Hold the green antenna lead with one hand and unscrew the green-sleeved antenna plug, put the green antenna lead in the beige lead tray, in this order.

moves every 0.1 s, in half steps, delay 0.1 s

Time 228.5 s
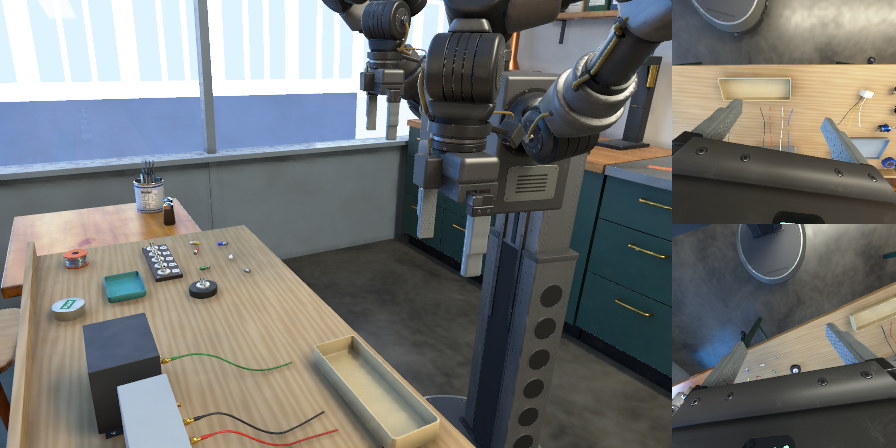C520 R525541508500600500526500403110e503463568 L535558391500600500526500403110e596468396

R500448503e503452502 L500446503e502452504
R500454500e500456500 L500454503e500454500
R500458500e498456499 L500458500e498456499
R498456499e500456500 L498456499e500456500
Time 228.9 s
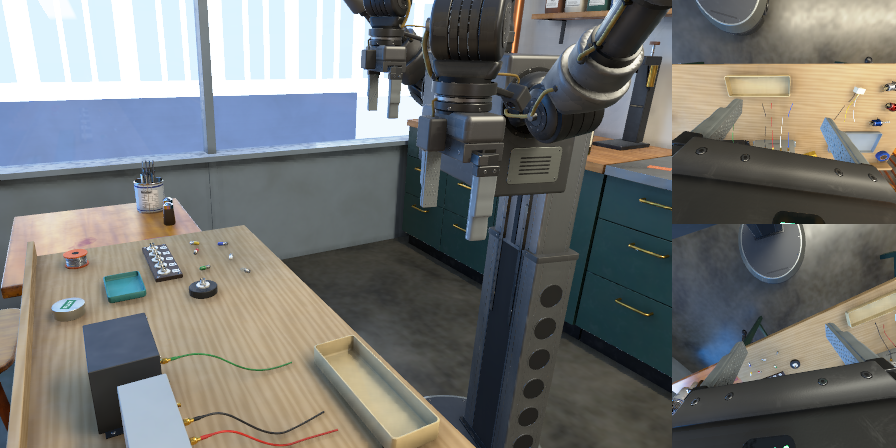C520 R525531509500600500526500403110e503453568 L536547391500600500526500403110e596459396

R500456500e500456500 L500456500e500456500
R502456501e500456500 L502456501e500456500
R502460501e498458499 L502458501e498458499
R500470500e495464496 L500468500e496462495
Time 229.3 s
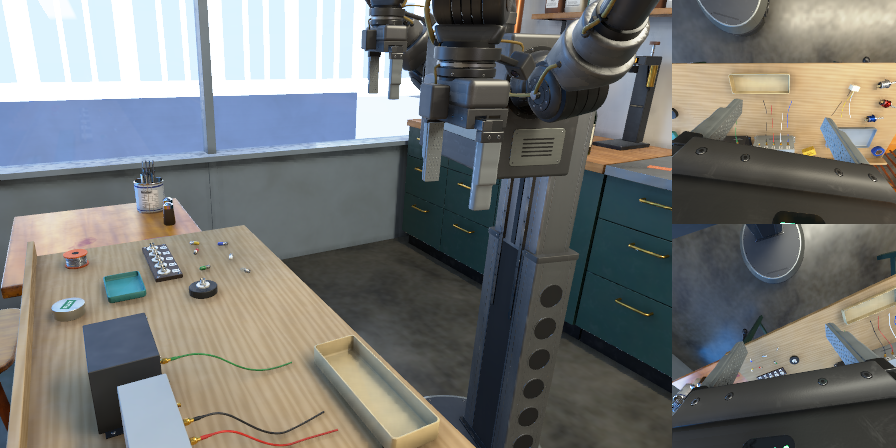C520 R525523509500600500526500403110e503446568 L535539391500600500526500403110e596452396

R500484500e494478498 L499484502e496478495
hold
hold
hold
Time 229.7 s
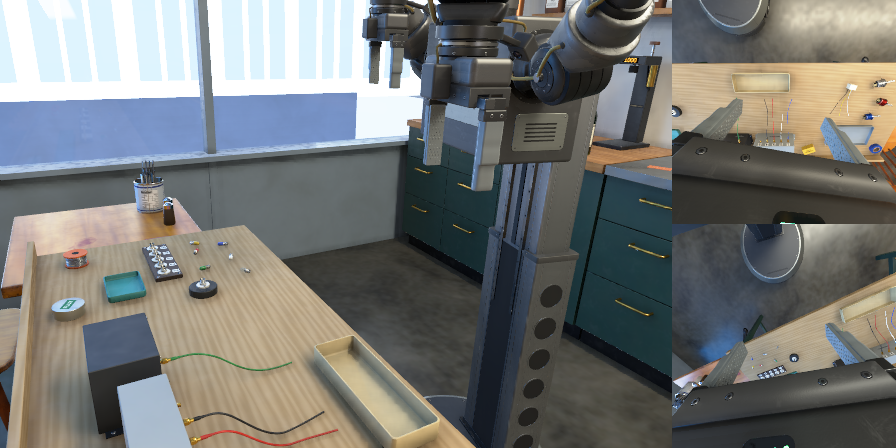C520 R525519509500600500526500403110e503442568 L535536391500600500526500403110e596447396

hold
R500498503
B502500502
B512500511
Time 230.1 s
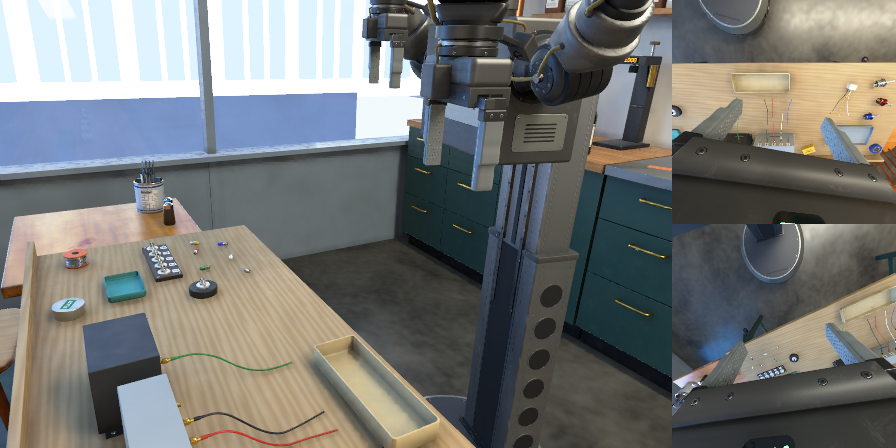C520 R525519509500600500526500403110e502442568 L535535391500600500526500403110e596447396

L498500499 B526501524
R494502495 L495502496 B541501539
L492506491 B552502548
B559503554
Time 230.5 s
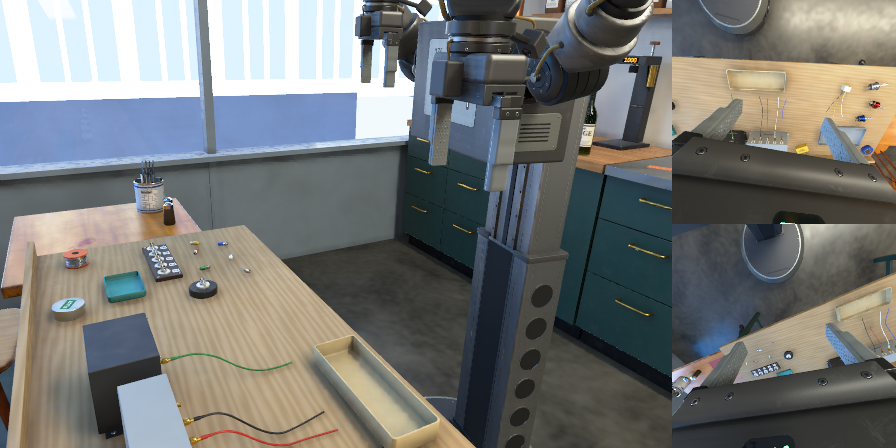C520 R517519500499600500533500406110e486442554 L536534384500600500533500406110e595447391

B560503556
B556503551
B548502544
B536501532
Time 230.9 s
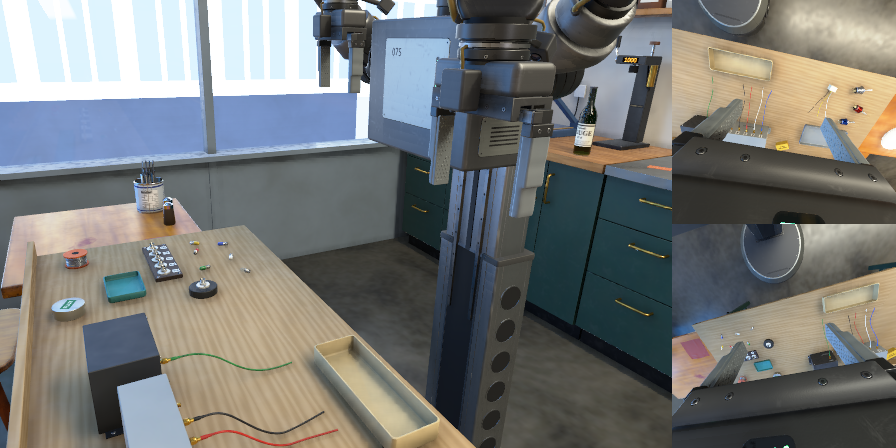C520 R499519478500600500547500412110e463442529 L537536366500600500547500412110e595447385

B521501518
L501496506
hold
hold
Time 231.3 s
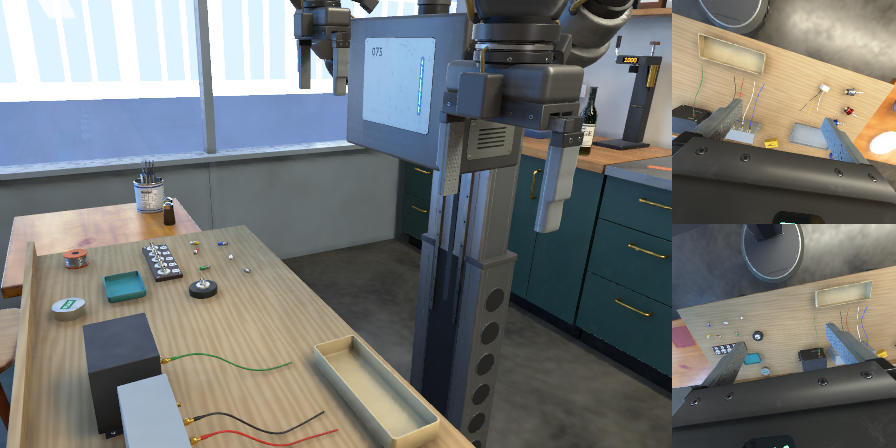C520 R494519471500600501551500414110e458442523 L537536361500600501551500414110e595447383

R502498504
R497500498
hold
hold
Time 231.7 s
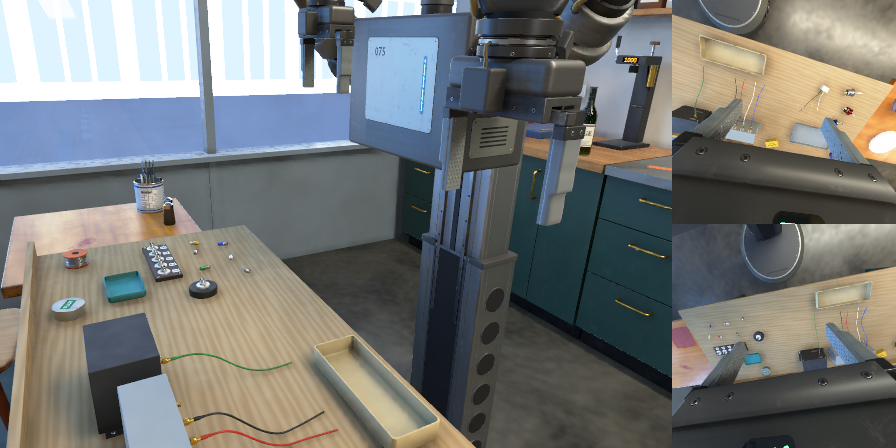C520 R496519473500600500551500414110e458442523 L538535362500600500551500414110e595447383

L500498503
hold
hold
hold
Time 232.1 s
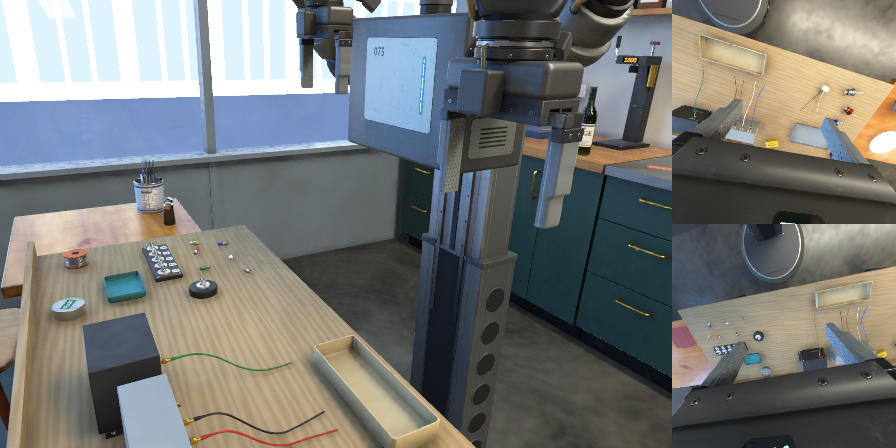C520 R495519473500600500551500414110e458442523 L538535362500600500551500414110e595447383

L500500497
L502500497500502503500
L508498496500506503500
L514498495501510506500
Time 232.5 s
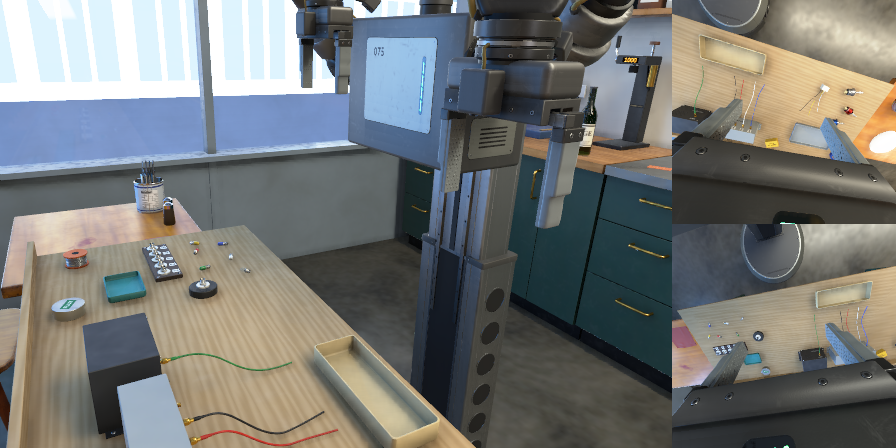C520 R495519472500600500551500414110e458442523 L538535362499600500551501414110e596447383

L517496490500512507500e528504506
L520498487500516510500e535504507
L522498487500520510500e541508506
L524500485500522513500e549516505
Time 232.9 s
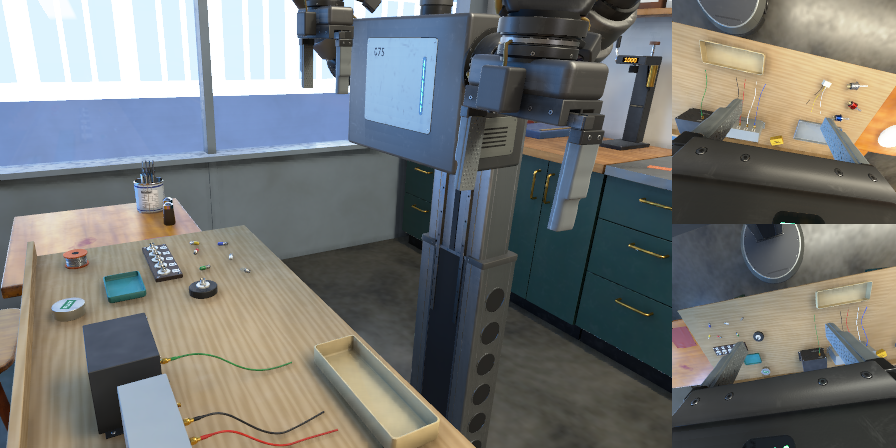C520 R495519473500600500551500414110e458441523 L542535360494600501542504409110e603449384

L526504485499526514500e554520505
L528506486498530516500e558524506
L527508488498534519500e561530506
L524512491496536522500e564538505
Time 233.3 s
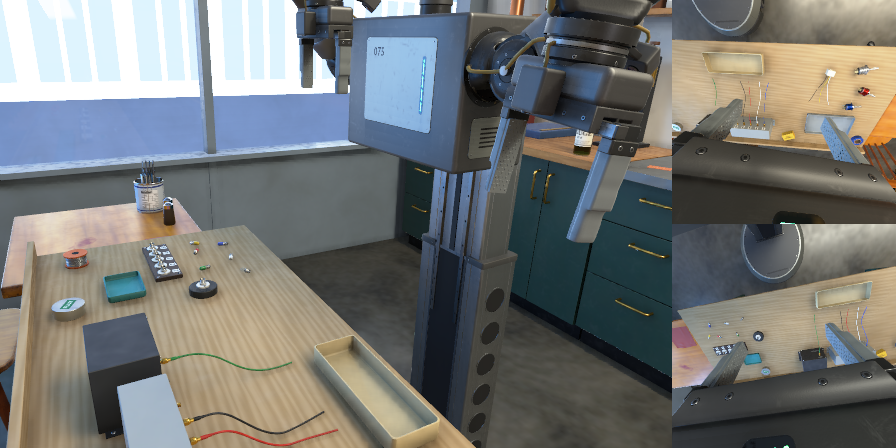C520 R495519473500600500551500414110e458442523 L546535357485599502526506404110e612452385

L520516490495538524500e562542504
L515522494493542525500e559550502
L508526496491546526500e554556501
L502528501488550529500e551564499
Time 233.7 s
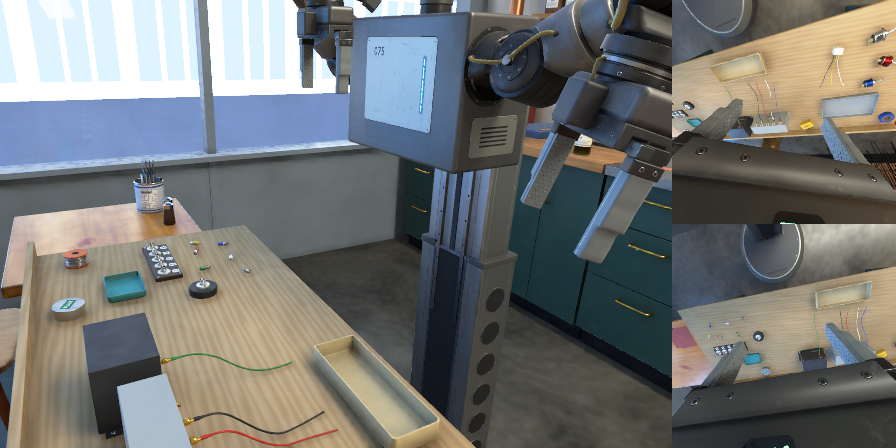C520 R495519473500600500551500414110e458442523 L551539355467594506493504400110e627464386

L493530502484552531500e547566498
L485532506481554531500e539570495
L474534511479556532500e530572490
L464532515476558535500e521576486
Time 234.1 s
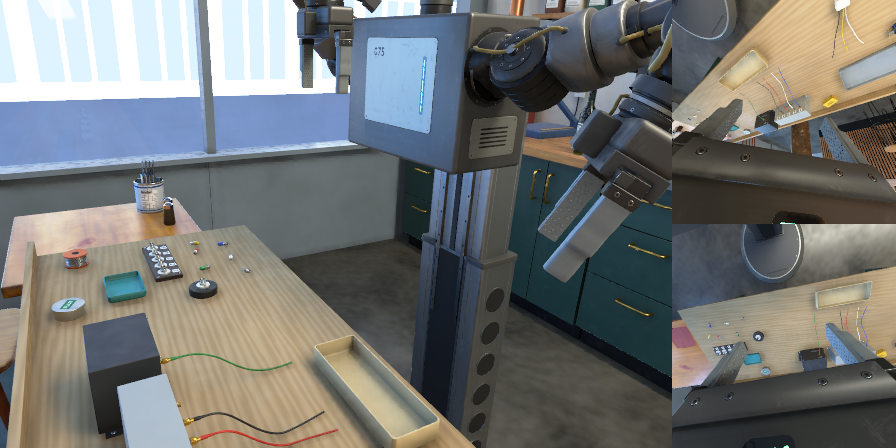C520 R495519473500600500551500414110e458442523 L549546356451586511457487410110e635478385

L454528518472560537500e512574484
L444526521469560537500e504574481
L436524525468558536500e491574476
L421526528472554534500e469576464
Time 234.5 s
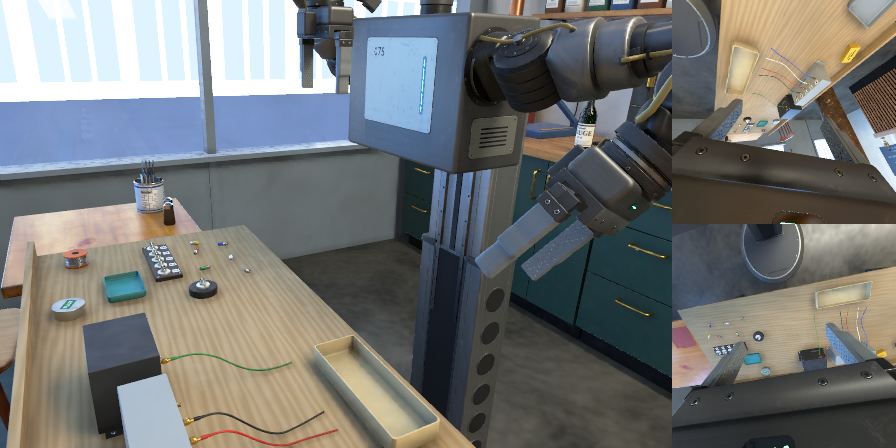C520 R495519473500600500551500414110e458442523 L541551359438576518434462435110e637490382

L402530536475552529500e447576450
L387532543479548522500e418566443
L376528552480548517500
L375520556478546513500e387538444
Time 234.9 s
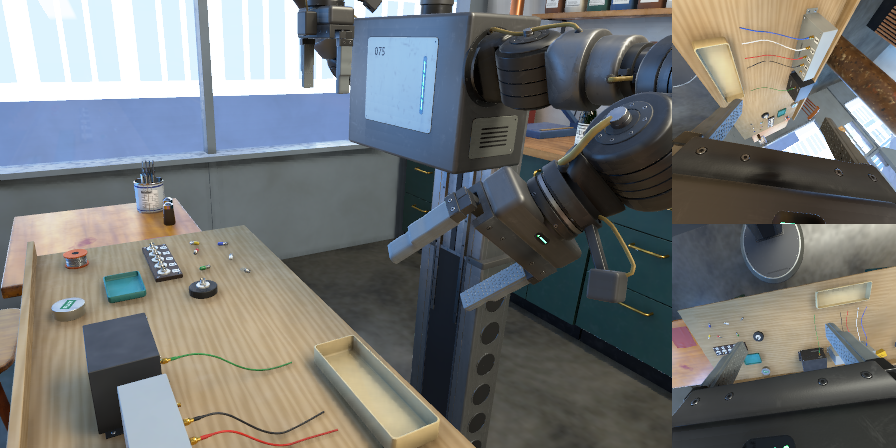C520 R496519473500600500551500414110e458442523 L522557366432567530427438471110e627505373

L383510559474546511500e383518452
L391500558471544508500e380494460
L402492554467542507500e383480472
L413486549465542506500e386470482
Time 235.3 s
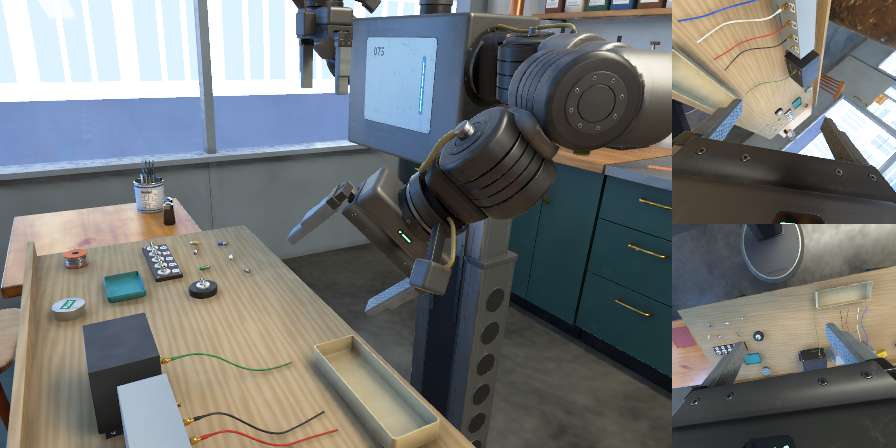C520 R495519473500600500551500414110e458442523 L495560378440569540429431512110e596508361

L423486542466540505500e393460489
L431482535465536503500e400452497
L441480528466532502500e413448502
L450478523466530502500e421446508
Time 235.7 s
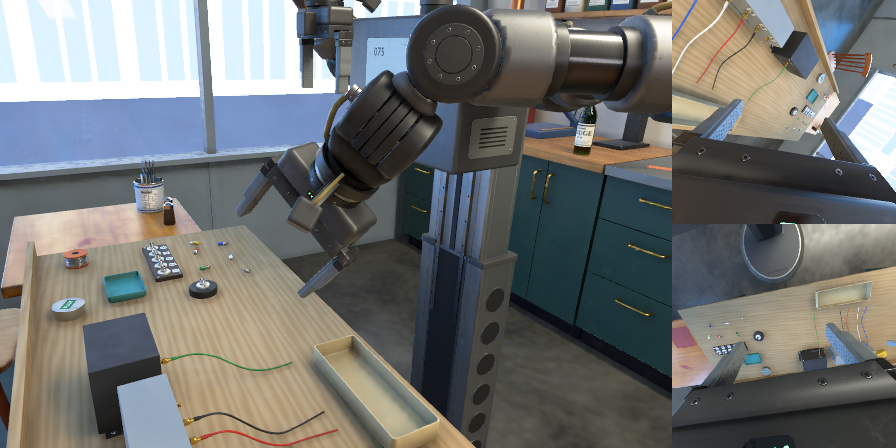C520 R495519472500600500551500414110e458442523 L479557386449577538439436547110e576499360

L460480517469526501500e433446512
L467480510472522501500e444448515
L472480507474518501500e456454515
L478482503477514500500e462464514
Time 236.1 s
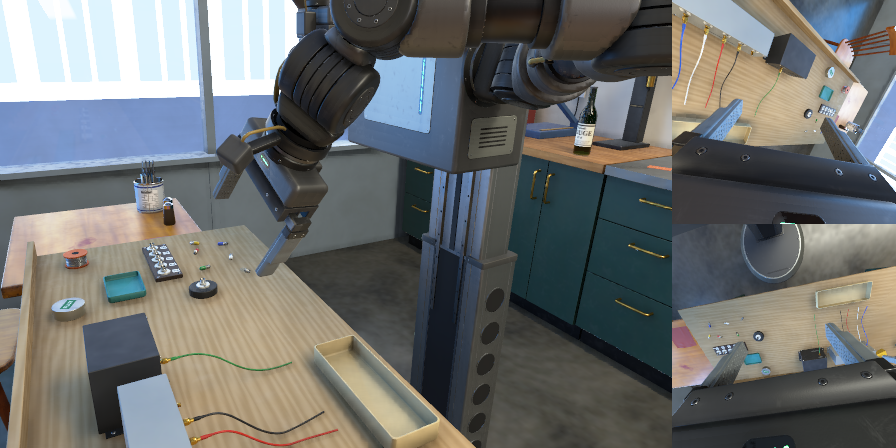C520 R495519473500600500551500414110e458442523 L472553389454583531449447568110e566491362

L483486502482512501500e470470513
L489490502487508500500e480476510
L494494501493504500500
hold
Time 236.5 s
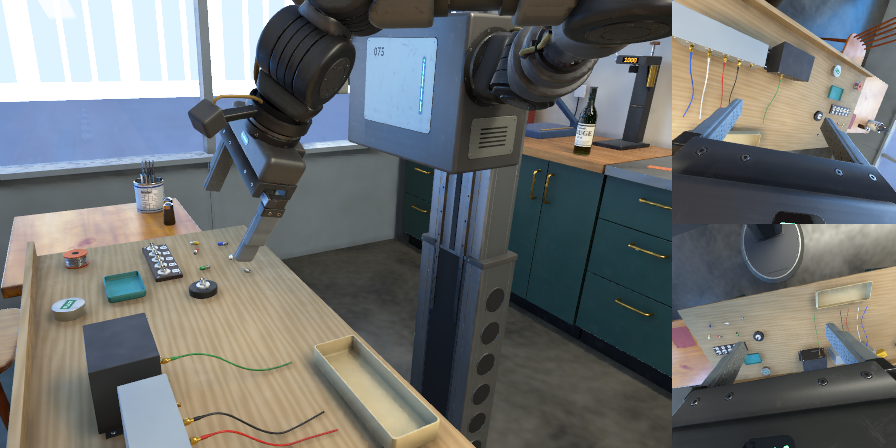C520 R495519473500600500551500414110e458442523 L468550390456587523456456578110e560484364

hold
L500500500
hold
hold
R495514494497514498460e495502504 L495506504500500500460
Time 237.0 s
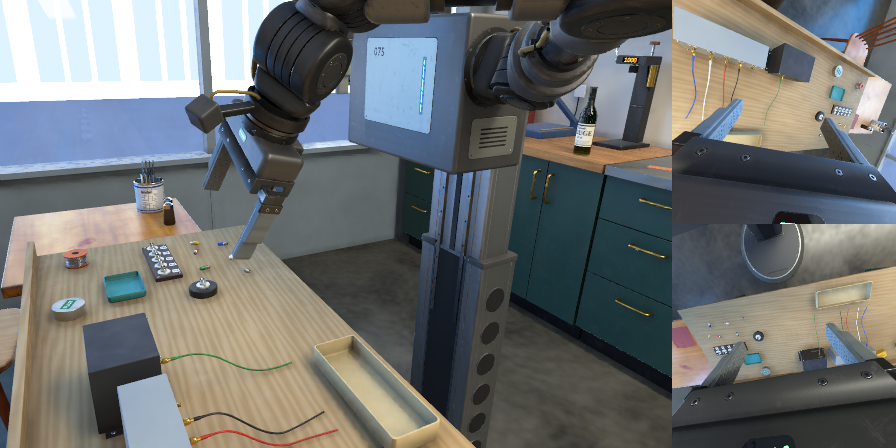C520 R495519473500600500551500414110e458442523 L468550389456587523456457579110e560483364

R490528483492528497460e486508505 L492514507500500500460
R485544474488544493460e472524497 L488522509500500500460
R480554467483554492460 L487524508500500500460
R477562465482560491460 L483528510500500500460
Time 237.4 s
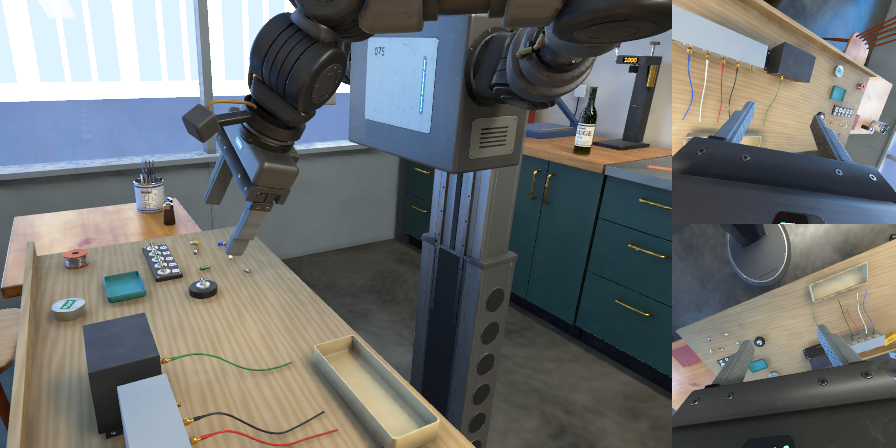C520 R493525469502600494530493405082e455444523 L466553391456587523456458579071e558484364

R476564462482562491460 L482532511500500500460
R476564462482564491460 L479536514500500500470
R476566462480566493500 L479540514
R476564462480566493500 L478542516
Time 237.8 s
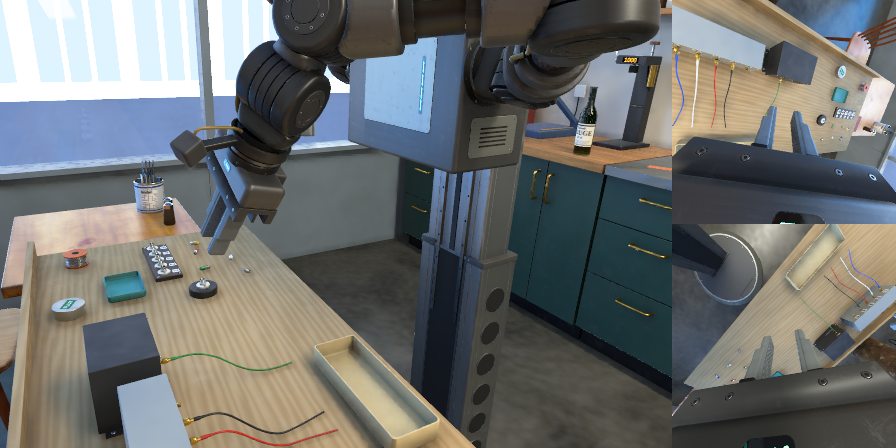C520 R488539461503598480486481403024e447455520 L462560393456587523456458579020e553487365

R473564462480564493500 L477544518
R473564462480564490500 L475544516499500502500
R473564462480564490500 L475544516
R473564462481564486500 L475544516
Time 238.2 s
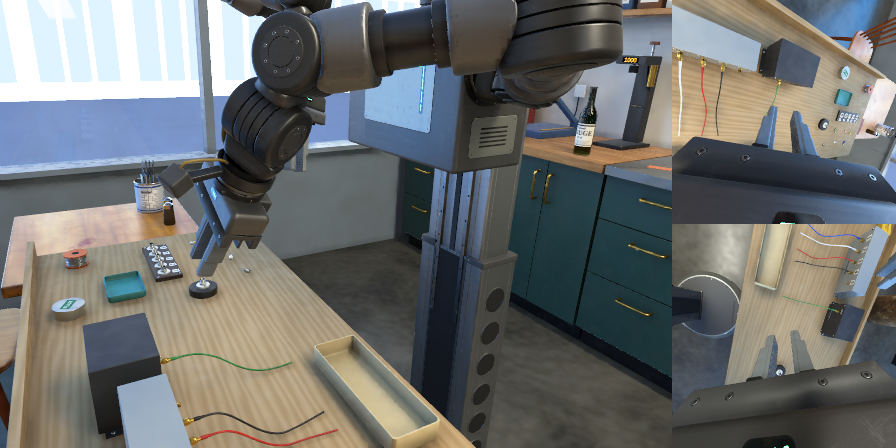C520 R483552453497595468443472423020e442466515 L457569396456587522456458579020e547492366

R475566461480562480500 L477544518
R476566462477558475500 L476544515
R475568461475556471500 L475544516e469522511
R473566462476556469500 L476546515e466518515
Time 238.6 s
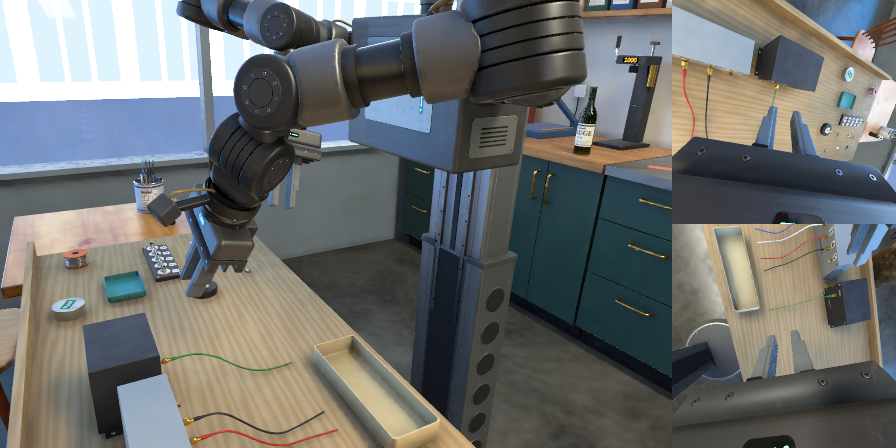C520 R478565445495590456413474458020e438481511 L452578399456587522457458579020e541498367

R473566462476556469500 L478544516e470524513
R475564461475556471500 L483546512
R473566459475556471500 L488544509
R473566459476554469500 L491544506
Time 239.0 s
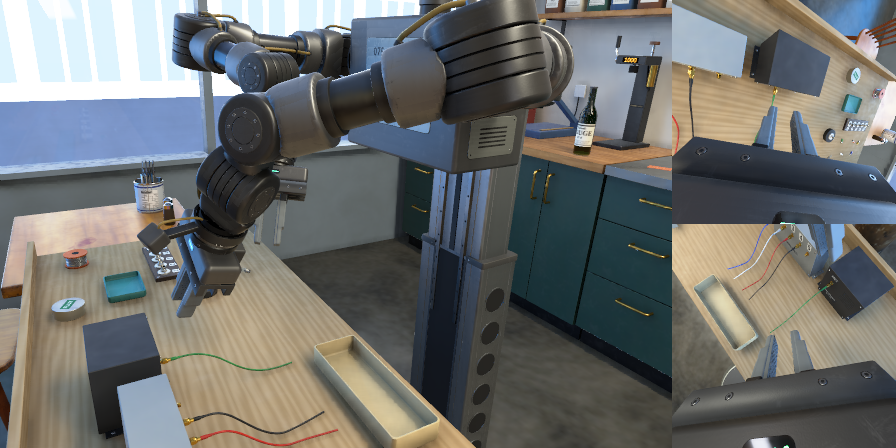C520 R473579437494583444400492499020e432500513 L448588402456587522456458579020e535503370

R473568462476554469500 L491540506
R474572465474554468500 L494538505
R479580469475554466500 L495534504
R485588474475548466500 L499532502
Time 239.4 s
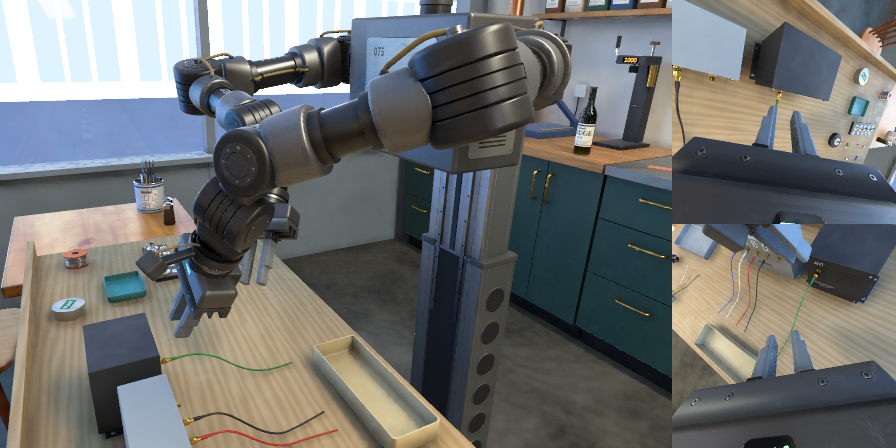C520 R468593429488575434408517536020e431522517 L447596403456587522456458579020e532509371

R491592478476540469500 L499528502
R494582485478532473500 L499524502
R496562489483524480500 L496518502
R496534495490514487500
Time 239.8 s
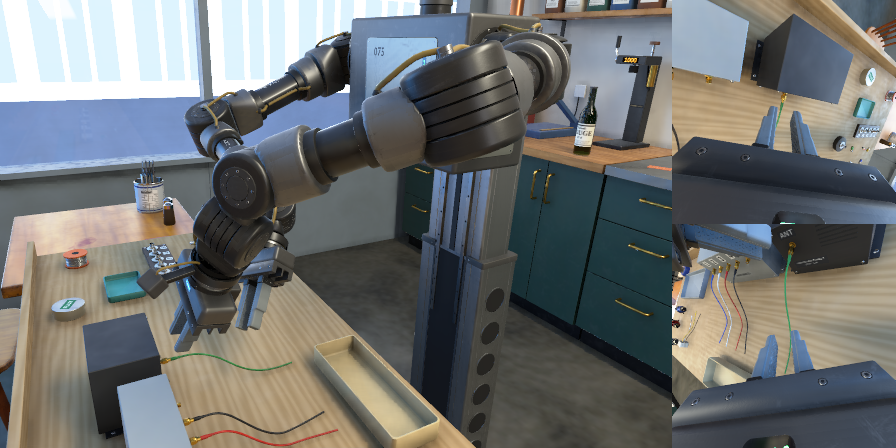C520 R466611425485567428427542554020e434544524 L446601403456587522457458579020e531513372

R500512497495504496500 L500504500
hold
hold
hold
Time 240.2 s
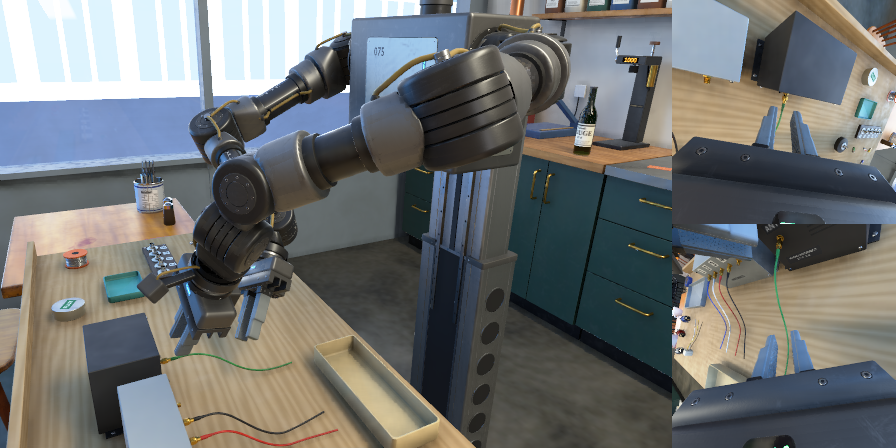C520 R466614424484566426431546556020e436549526 L446603403456587522457458580020e530514372

R499510492500500500497 L497502500494502495497
R498522483500500500497 L493508502487502488500
R495532476 L488514506480502483500
R494532475501500498500 L487518508477502478500
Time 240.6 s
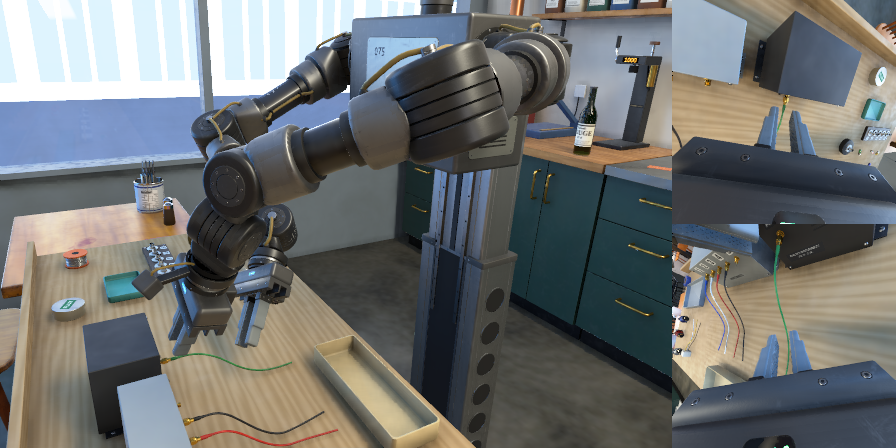C520 R466617422484566426431546556017e438551523 L445604404462591516455467583017e524512376

R495526476 L485518506475502476500
R497520480 L486518505474502478500
R499516484 L492520504478502483500
R498512489500500500483 L493520502481500488500
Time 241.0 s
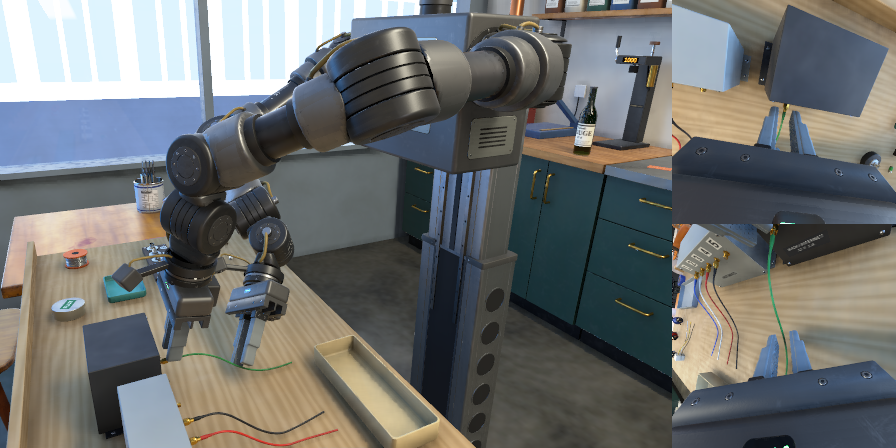C520 R465622417485566427431546556017e441553521 L442608405475597502453486587017e513510385

R498506493 L496518499484500491500
L496514499488500493500
L498510499491500496500
L497508500492500497500
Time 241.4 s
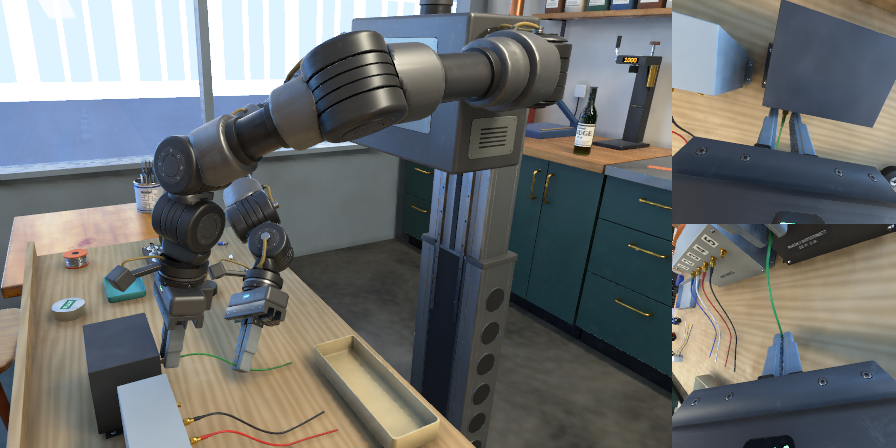C520 R465623416485566427431546556001e442554519 L441611404481598493452497588017e505511393

L499506502
hold
L501500498
hold
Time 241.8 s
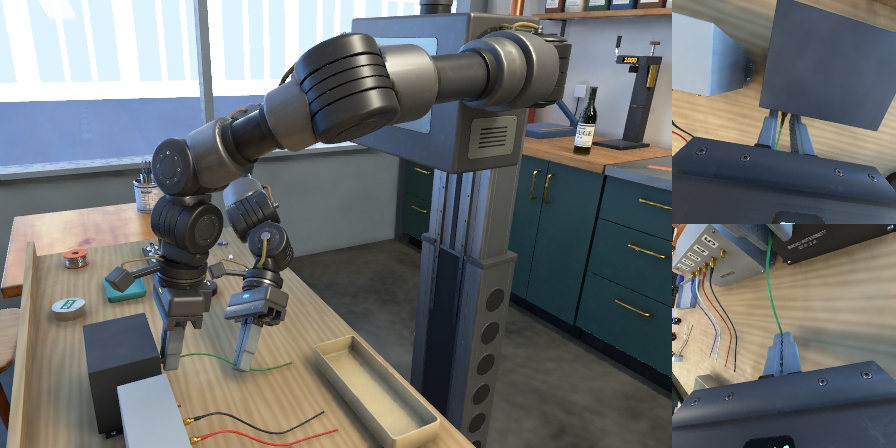C520 R465623416485566427431546556001e442554519 L441612405483598491453500588017e503512395

hold
L499500502500500500483
L499502502503500502500
L500502503516500509500e522500471
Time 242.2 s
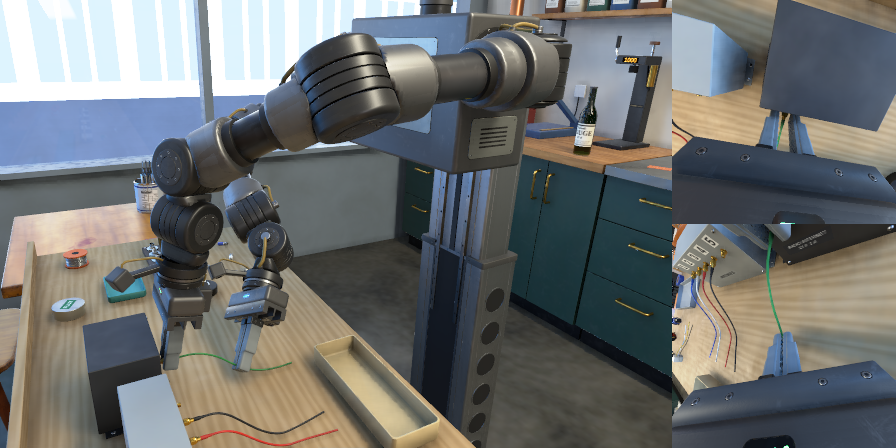C520 R465623416485566427431546556001e442554519 L441612405482598491453500588008e503512395

L499502504532500517500
L500502507551500526500
L500502507565500534500
L501500508571500536500
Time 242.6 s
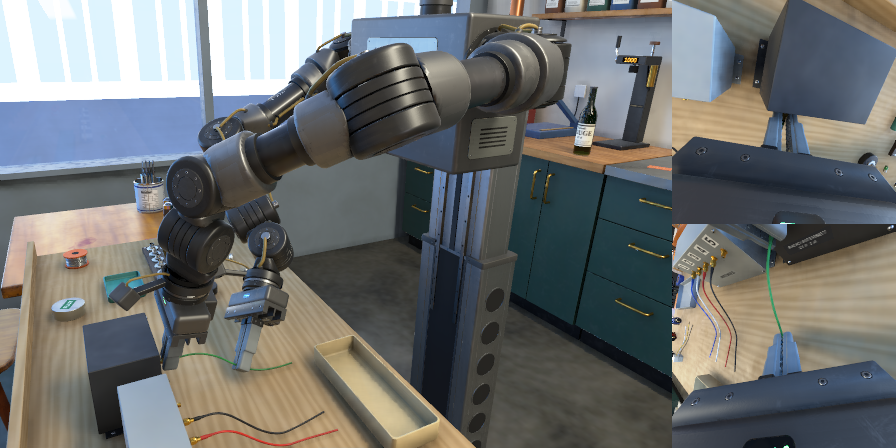C520 R465623416485566427431546556001e442554519 L441612405469594515454471584007e513514385

L501500508569500537500
L502498507557500531500
L501498506543500523500
L502500504524500511500
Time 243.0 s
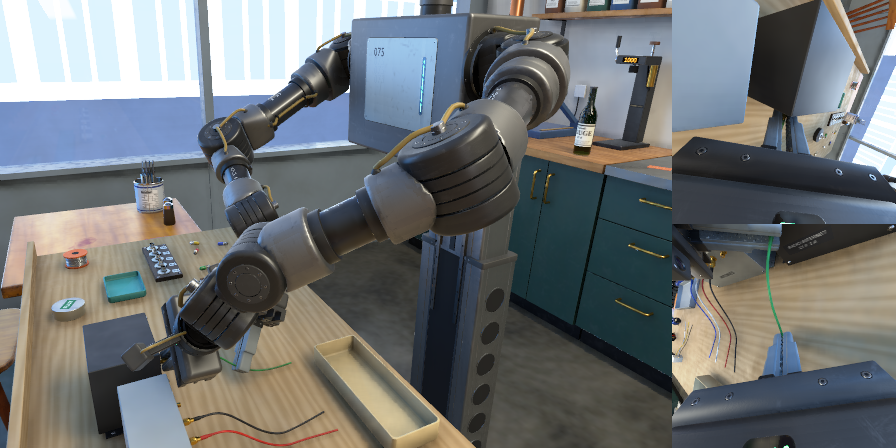C520 R465623416485566427431546556001e442554520 L440611406447565555469425558007e533533374

hold
hold
hold
L503502502486500492510
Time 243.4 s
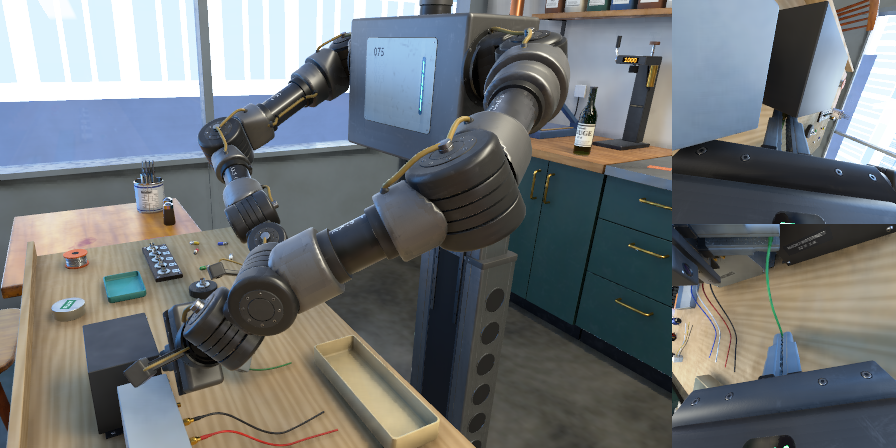C520 R465623416485566427431546556001e442554520 L440611406446562557470422555007e534535374

L503502502468500483508
L503504502451500473500
L500502500440500467500
L501502498433502462500e403418555
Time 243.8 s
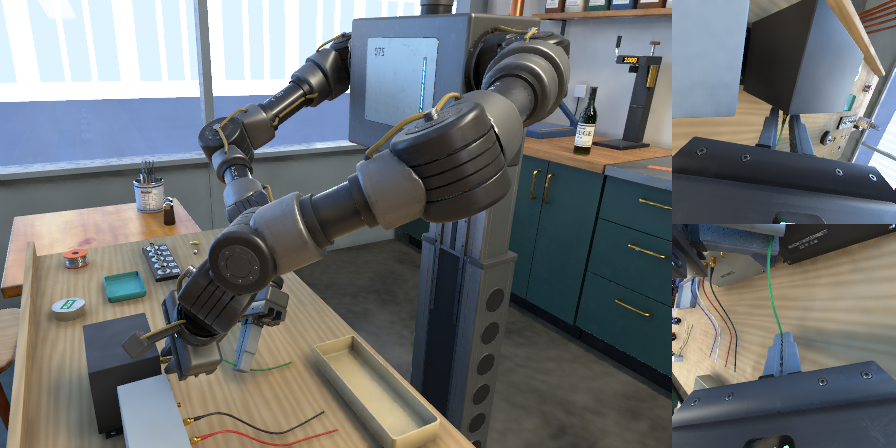C520 R465623416485566427431546556001e442554519 L441612406455580540461442572015e530527375

L501502496429500461500
L502500494429500461500
L501500496432500464500
L499496494441500468500
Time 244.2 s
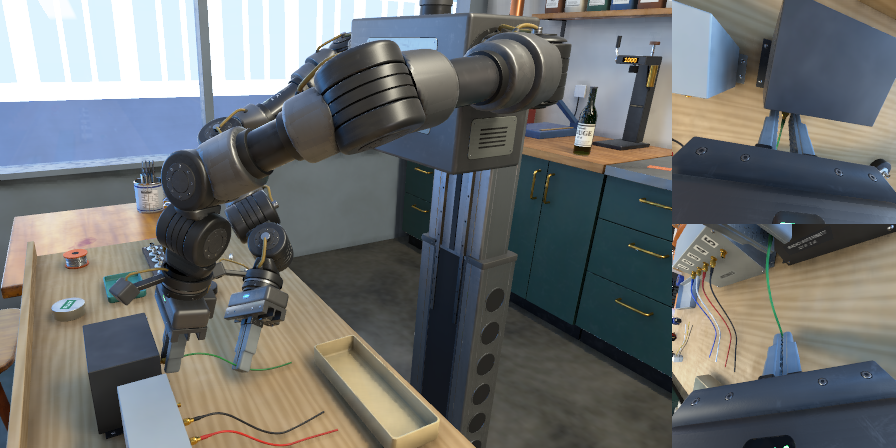C520 R465623416485566427431546556001e442554519 L441613405479598497453492588015e509514389

L500496497454500475485e433510602
L501496498474500485500
L503500500492500497500
L502502497512498507500
